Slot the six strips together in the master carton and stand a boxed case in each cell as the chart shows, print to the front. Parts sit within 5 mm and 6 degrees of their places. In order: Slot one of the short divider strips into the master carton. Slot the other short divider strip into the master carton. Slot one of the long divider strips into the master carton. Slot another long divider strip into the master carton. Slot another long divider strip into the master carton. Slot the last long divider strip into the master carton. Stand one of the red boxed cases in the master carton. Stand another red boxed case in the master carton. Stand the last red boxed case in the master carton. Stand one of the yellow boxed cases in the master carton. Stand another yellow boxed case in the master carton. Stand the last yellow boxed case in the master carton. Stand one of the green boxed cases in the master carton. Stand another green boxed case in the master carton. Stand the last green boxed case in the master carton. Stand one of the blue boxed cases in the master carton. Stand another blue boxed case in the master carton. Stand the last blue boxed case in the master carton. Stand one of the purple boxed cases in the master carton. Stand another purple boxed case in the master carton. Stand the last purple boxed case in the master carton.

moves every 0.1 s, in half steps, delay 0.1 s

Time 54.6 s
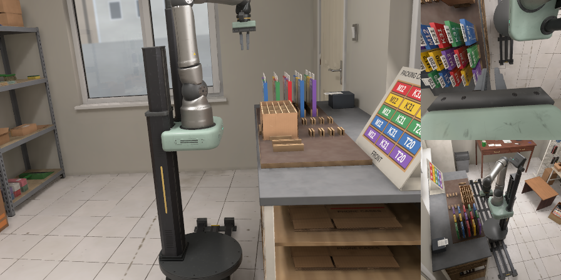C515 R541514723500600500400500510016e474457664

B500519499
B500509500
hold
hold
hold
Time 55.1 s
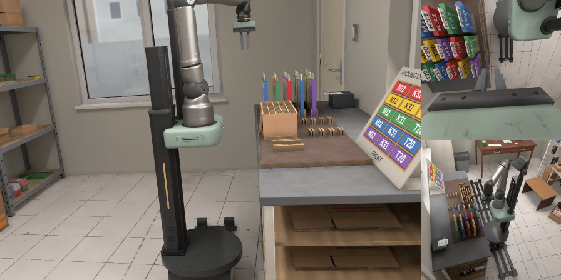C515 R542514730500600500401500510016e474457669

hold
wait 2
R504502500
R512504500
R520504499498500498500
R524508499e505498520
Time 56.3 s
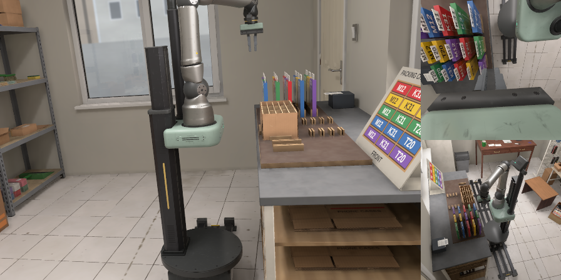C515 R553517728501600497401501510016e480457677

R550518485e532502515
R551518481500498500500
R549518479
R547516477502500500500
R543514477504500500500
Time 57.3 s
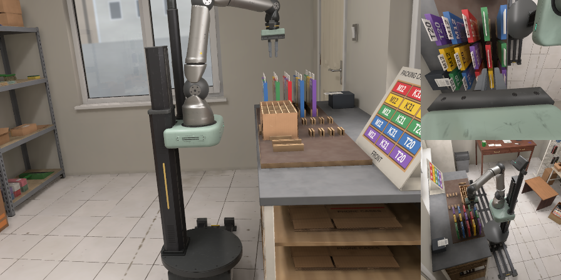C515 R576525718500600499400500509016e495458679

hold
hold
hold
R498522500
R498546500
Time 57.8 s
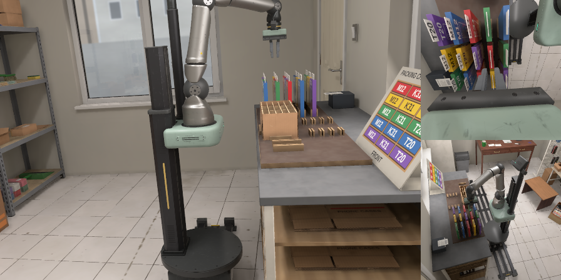C515 R576526718500600500400500509016e495458679

R500558500
R500560500
R500548500
R500530500
R498514500
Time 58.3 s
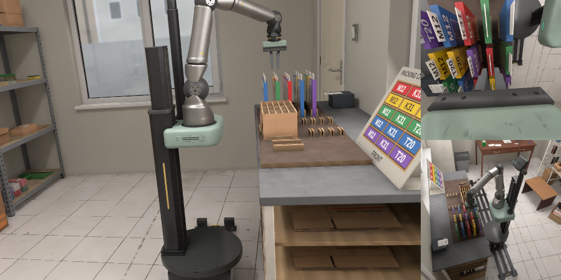C515 R576540718500600500400500509016e498458679

hold
hold
hold
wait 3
R502522500
R502542500
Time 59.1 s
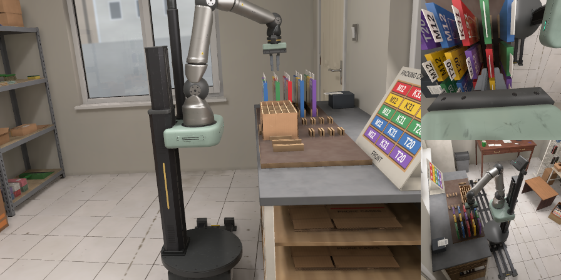C515 R576542718500600500400500509016e499459679

R502542500
R500530500
R500518500
hold
hold
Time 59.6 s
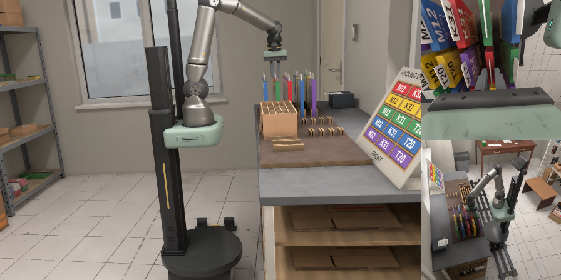C515 R576551718500600500400500509016e501459679

R500500500500500500484
hold
hold
hold
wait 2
R500474500
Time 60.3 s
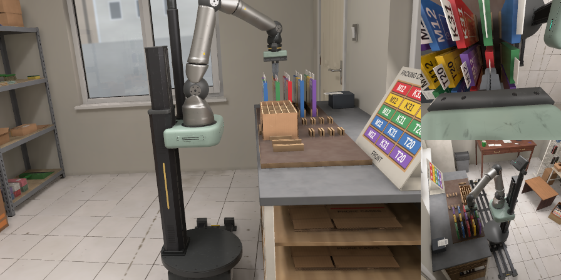C515 R576551718500600500400500509001e502459679

R500444500
R500418500
R504404500
R508396500
R510396500
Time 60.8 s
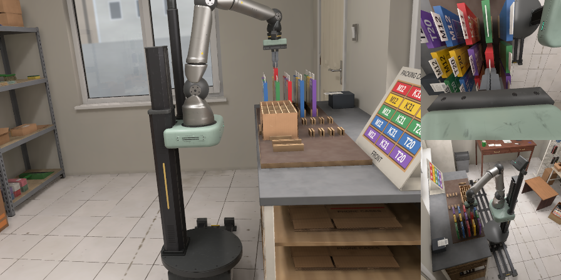C515 R577531718500600500400500509001e496458679

R512398498
R514402496
R514418486
R513438470
R508462440
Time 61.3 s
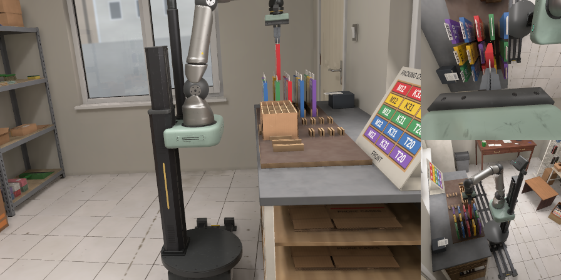C515 R580505716500600500400500509001e498458679

R504482412
R499496398
R495504396
R493508396
R493508396
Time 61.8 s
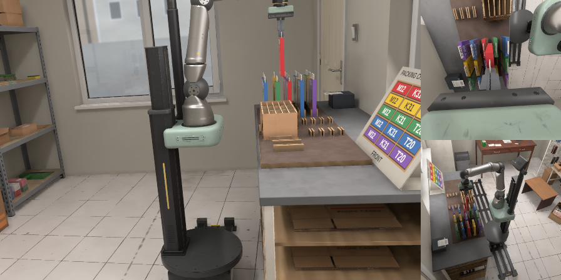C515 R580502693500600500400500509001e493457676

R495512396
R493516396
R493518396
R493520398
R493522398
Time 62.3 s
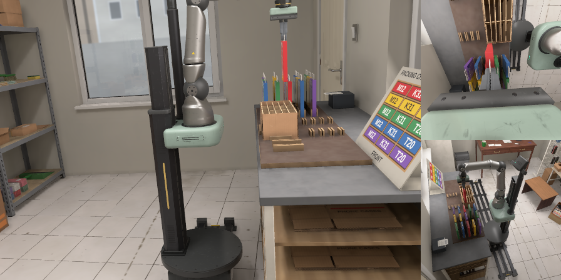C515 R578506661500600500400500509001e489457673

R491524398
R493526398
R493526400
R491526398
R491526398
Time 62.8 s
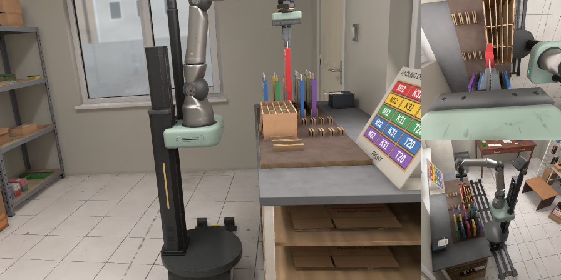C515 R576513632500600500400500509001e494458668

R493528400
R493528402
R492524410e523512461
R492520424
R493514444
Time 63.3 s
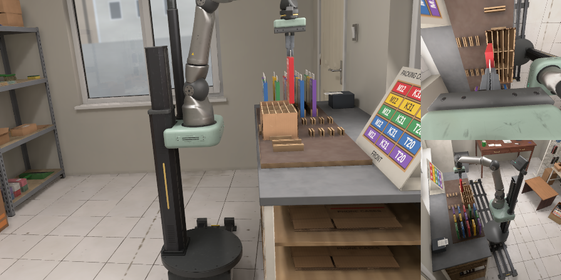C515 R573520606500600500400500509001e501461658

R499510466
R500504484
hold
hold
hold
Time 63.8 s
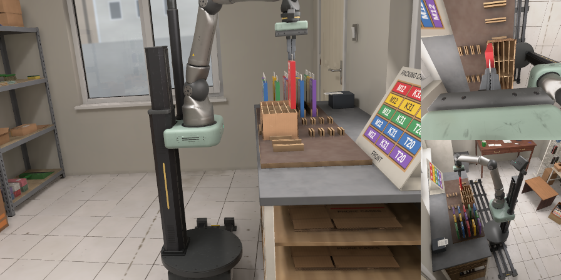C515 R573522599500600500400500509001e503462656

hold
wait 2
R498514502
R498530502
R500538500
R500544500
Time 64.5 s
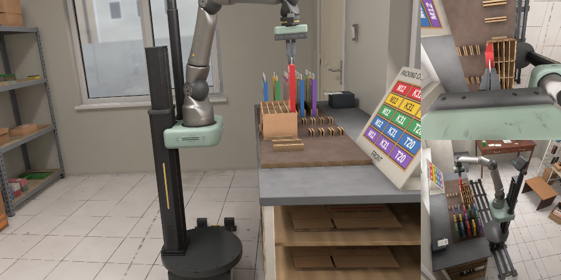C515 R573528599500600500400500509001e503462656

R500560500
R500576500
R500574500
R500560500
R500542500
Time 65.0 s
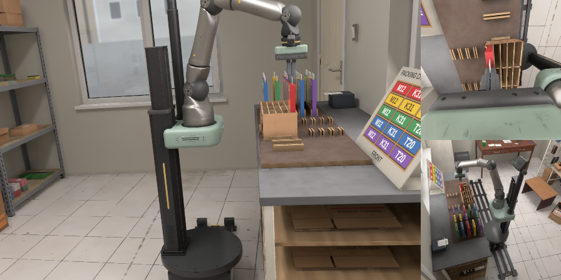C515 R573546599500600500400500509001e505463654

R500528500
hold
R500502500
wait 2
R500502500500500500515
hold
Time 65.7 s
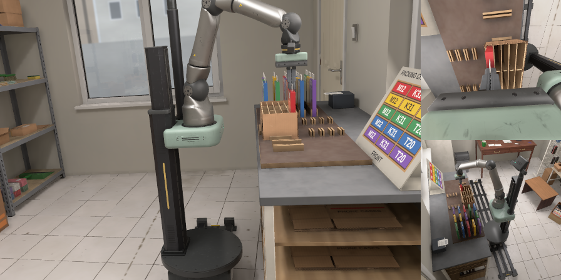C515 R573549599500600500400500509002e506463654

hold
hold
R500488500
R500464500
R500448504
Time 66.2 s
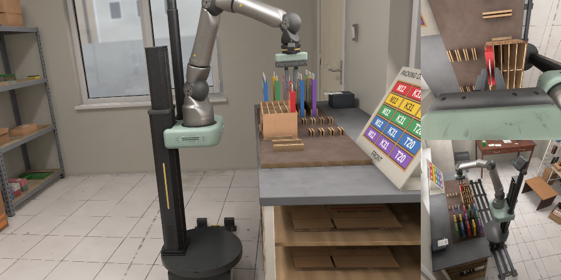C515 R573548599500600500400500509016e505463654

R502444510
R505450530
R510462560
R514474586
R515488600
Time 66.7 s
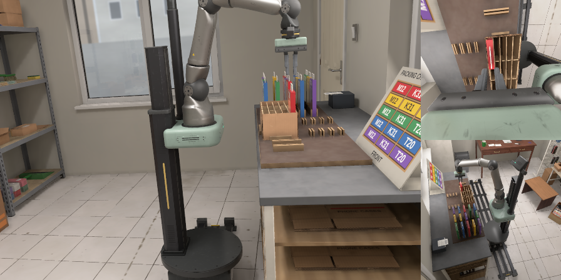C515 R574535609500600500400500509016e500460661

R517500602
R517506602
R515508602
R515508602
R517508602
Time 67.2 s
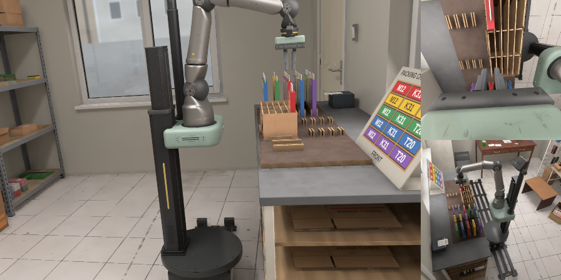C515 R579535638500600500400500509016e495458669

R517510604
R517512604
R517512602
R517512600
R517512600
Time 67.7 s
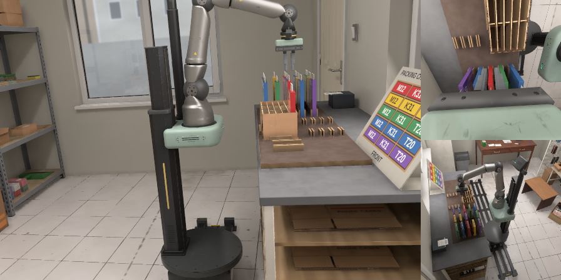C515 R583538664500600500400500509016e496458672

R515512596
R514512586
R510512566
R507508544
R503504524
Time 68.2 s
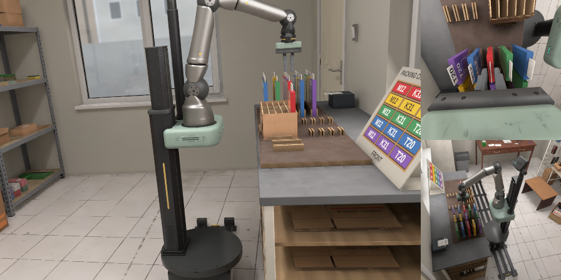C515 R587541690500600500400500509016e502459675

R502502510
hold
hold
hold
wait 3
R500520498
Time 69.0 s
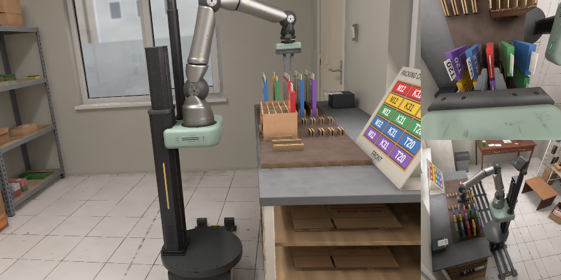C515 R588542692500600500400500509016e502459675

R500540498
R500542500
R500532500
R500516500
R500506500
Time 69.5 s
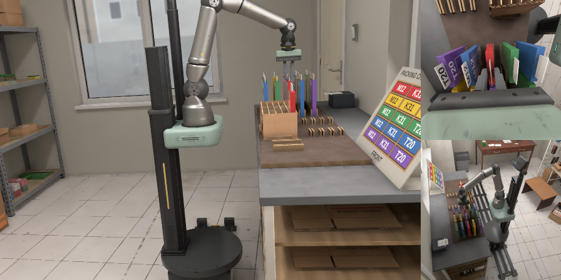C515 R588551691500600500400500509016e505460675

hold
R500500500500500500484
hold
hold
hold
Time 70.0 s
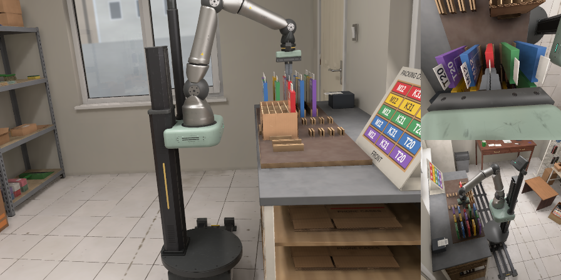C515 R588551691500600500400500509001e505460675

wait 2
R500476500
R500450500
R498436498
R500430494
R497430480
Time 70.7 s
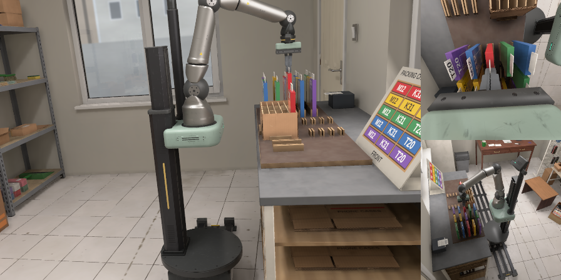C515 R588538691500600500400500509001e501459675

R493430462
R488434440
R486444424
R484454414
R482464410
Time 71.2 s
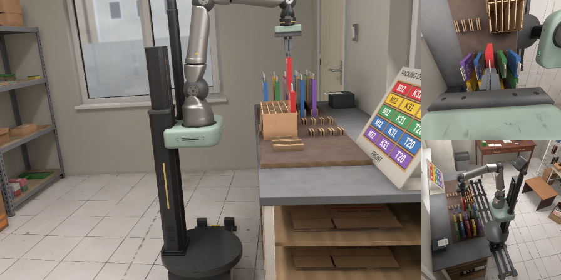C515 R585522676500600500400500509001e495458674

R481480405
R483492402
R483500400
R483504400
R483510402
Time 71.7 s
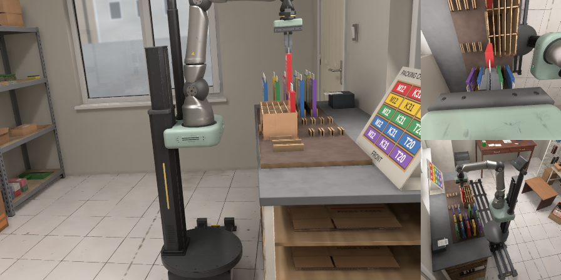C515 R580518649500600500400500509001e492458672

R483514406
R484516414
R488514428
R491510450
R493506470
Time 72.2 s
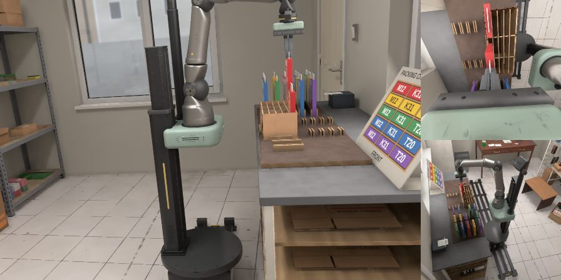C515 R575522625500600500400500509001e495458667

R496502484
hold
hold
R500500502
hold
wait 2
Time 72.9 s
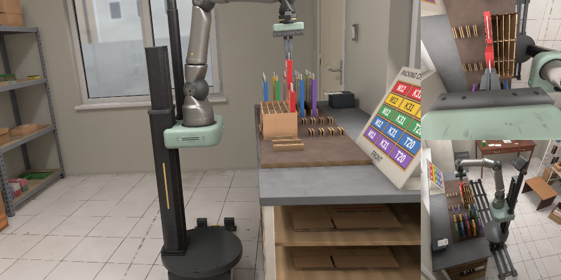C515 R575522623500600500400500509001e496458666

R500514500
R500530502
R502538502
R500544500
R500562500
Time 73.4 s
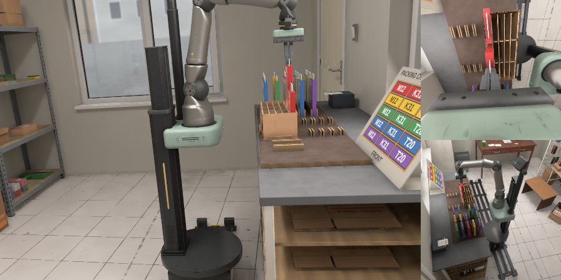C515 R575531623500600500400500509001e497459666

R500576500
R500572500
R500558500e510502486
R500540500
R500526498
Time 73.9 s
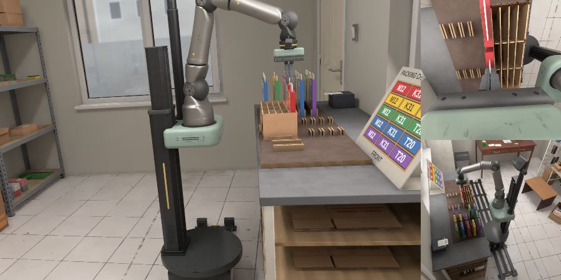C515 R575548623500600500400500509001e500459663

R500514500
hold
hold
hold
R500502500500500500515
hold
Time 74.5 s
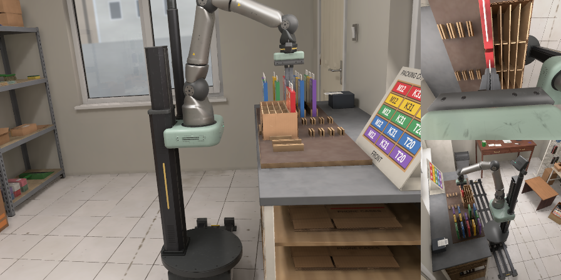C515 R575549623500600500400500509003e500460663

hold
hold
R500486500
R500462500
R500446504
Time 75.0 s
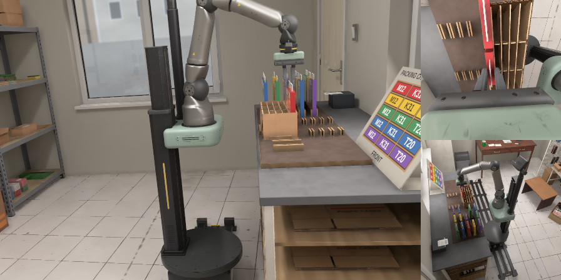C515 R575547623500600500400500509016e499459664

R502446510
R505452534
R510460566
R512474590
R515490600
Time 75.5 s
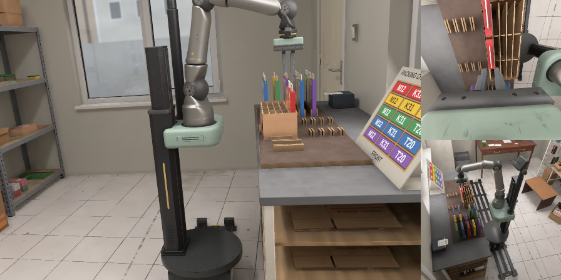C515 R577534634500600500400500509016e494458669

R515500604
R515502606
R515504606
R515506604
R515506604
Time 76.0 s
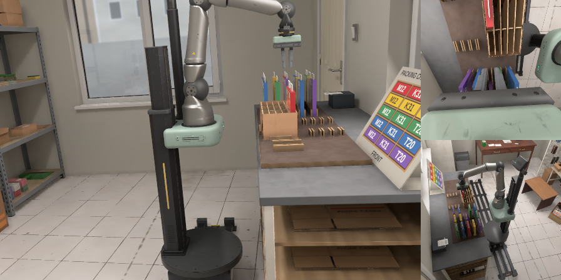C515 R581534663500600500400500509016e493457673

R515506604
R517508604
R515508604
R515508604
R515508604
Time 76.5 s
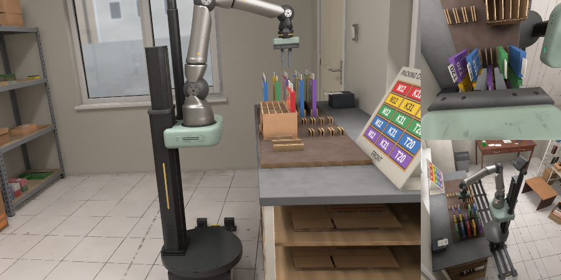C515 R585536692500600500400500509016e499459676

R515508606
R515508606
R515510604
R515512602
R513512598e553522523
